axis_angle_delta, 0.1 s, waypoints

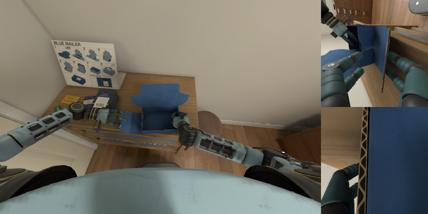R 426 -105 833, 76 4 -64, -5 100 0, 6, tips 18 -12 129, 19 10 128, -19 10 129, -19 -12 129. L 385 212 867, 4 -87 -49, -2 49 -87, 45, tips 19 31 131, 19 -30 131, -19 -30 131, -19 30 131. Base. Head 0 58. Camera 119 1 1425, 53 0 -85, 0 -100 0

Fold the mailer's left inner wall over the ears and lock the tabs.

right position: 0.0 -0.1 -1.1; rotation: 0.01 -0.97 -0.26 4.2; gripper: 0.0; thumb: 0.0 0.4 -0.1; index: 0.0 -0.3 -0.1; middle: 0.0 -0.6 -0.2; ring: 0.0 0.8 -0.3
left position: 0.2 -2.5 4.3; rotation: -1.00 0.02 0.01 4.5; gripper: 4.4; thumb: 0.0 -0.1 0.0; index: 0.0 -0.1 0.0; middle: 0.0 0.0 0.0; ring: 0.0 0.0 0.0
base: 0.0 0.0 0.0
head: 0.2 -0.1
